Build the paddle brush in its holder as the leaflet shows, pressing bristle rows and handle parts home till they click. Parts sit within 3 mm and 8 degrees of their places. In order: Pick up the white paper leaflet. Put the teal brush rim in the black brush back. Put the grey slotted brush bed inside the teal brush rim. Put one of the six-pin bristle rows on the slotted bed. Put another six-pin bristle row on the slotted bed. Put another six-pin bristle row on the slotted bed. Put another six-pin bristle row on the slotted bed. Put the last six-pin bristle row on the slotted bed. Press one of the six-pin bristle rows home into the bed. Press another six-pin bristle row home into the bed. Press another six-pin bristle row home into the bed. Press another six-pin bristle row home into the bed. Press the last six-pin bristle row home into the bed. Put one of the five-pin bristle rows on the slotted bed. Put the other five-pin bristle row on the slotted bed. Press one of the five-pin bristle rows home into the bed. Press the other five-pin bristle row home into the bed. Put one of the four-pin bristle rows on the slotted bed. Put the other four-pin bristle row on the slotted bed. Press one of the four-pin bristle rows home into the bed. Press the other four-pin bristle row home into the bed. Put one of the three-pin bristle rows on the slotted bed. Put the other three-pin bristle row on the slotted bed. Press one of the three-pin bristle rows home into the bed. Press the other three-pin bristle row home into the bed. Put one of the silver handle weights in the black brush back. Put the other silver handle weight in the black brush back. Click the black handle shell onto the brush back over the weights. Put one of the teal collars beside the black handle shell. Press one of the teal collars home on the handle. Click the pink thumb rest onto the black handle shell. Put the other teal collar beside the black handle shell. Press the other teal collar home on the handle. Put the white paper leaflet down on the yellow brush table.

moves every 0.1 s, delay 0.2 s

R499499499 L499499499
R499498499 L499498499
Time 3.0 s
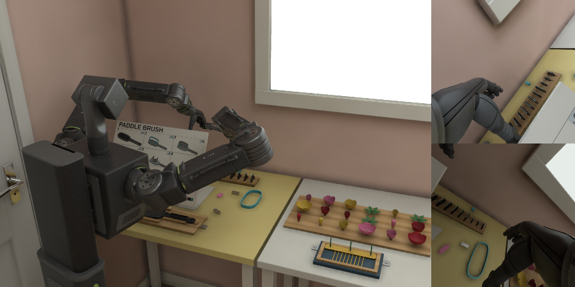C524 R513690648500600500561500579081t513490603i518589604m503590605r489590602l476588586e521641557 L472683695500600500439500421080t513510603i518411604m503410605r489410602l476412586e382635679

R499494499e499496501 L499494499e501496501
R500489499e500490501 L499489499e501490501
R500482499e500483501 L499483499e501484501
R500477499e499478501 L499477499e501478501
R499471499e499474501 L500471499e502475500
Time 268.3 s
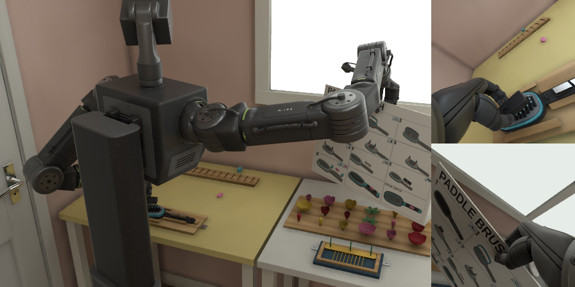C524 R614622578500600500567500574000t512530605i516542605m504541603r489538602l477541592e568595494 L430721627499600500484500401021t513478604i520444605m506444605r492465547l482465543e368660558

L554513484499514499500
L539521488499511499500e520520517
L523526492e512513514
L510522496
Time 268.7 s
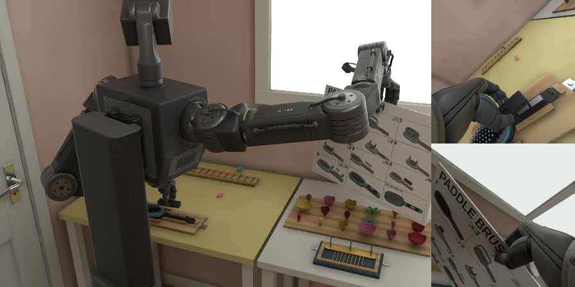C524 R614622578500600500567500574000t512530605i516542605m504541603r489538602l477541592e568596494 L451722621499600500467500406021t513478604i520444605m506444605r492465547l482465543e376670564

L502514499
hold
L499502500
hold
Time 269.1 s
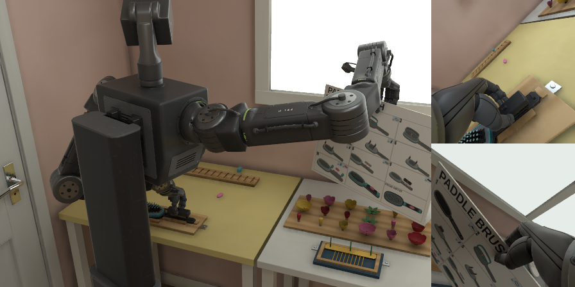C524 R614622578500600500567500574000t512530605i516542605m504541603r489538602l477541592e568596494 L457730620499600500462500408021t513478604i520444605m506444605r492465547l482465543e379673568

L499500500
hold
hold
hold
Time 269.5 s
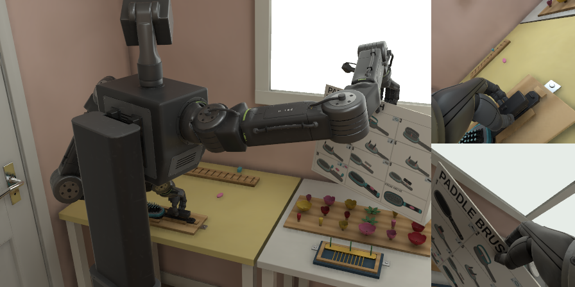C524 R614622578500600500567500574000t512530605i516542605m504541603r489538602l477541592e568596494 L457730620500600500462499408021t513478604i520444605m506444605r492465547l482465543e379673568

hold
L499500501496500501500
L499501503493500503500
L499502504491500504500
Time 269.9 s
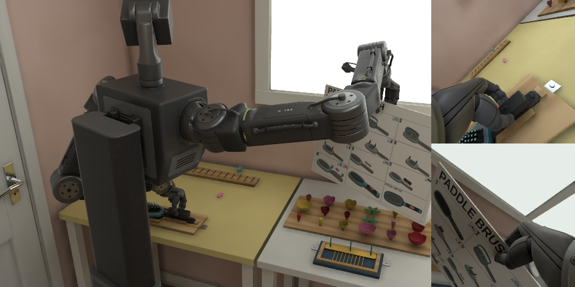C524 R614622578500600500567500574000t512530605i516542605m504541603r489538602l477541592e568596494 L457730620500600499462499408021t513478604i520444605m506444605r492465547l482465543e379673568

L500502504491500504500
L499503502493500503500
L499504501
L498503499
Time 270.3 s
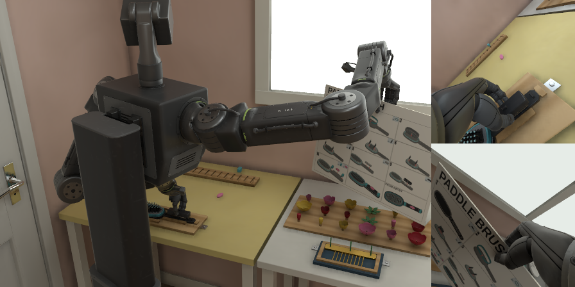C524 R614622578500600500567500574000t512530605i516542605m504541603r489538602l477541592e568596494 L457731620496599490462489408021t513478604i520444605m506444605r492465547l482465543e381675571

L498502498
L498501497501500499500
L497500497502500499500
L497501497506500497500
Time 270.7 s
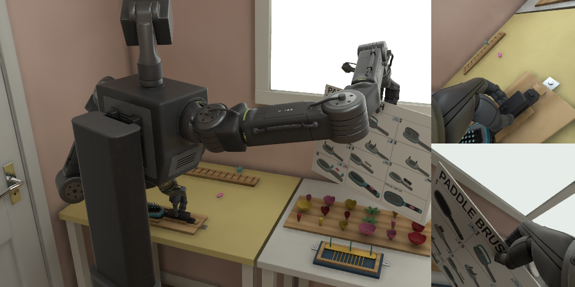C524 R614622578500600500567500574000t512530605i516542605m504541603r489538602l477541592e568596494 L457732620495599488462487408021t513478604i520444605m506444605r492465547l482465543e382676572

L497501496509500496500
L497501497511500495500
L498501497510500496500
hold
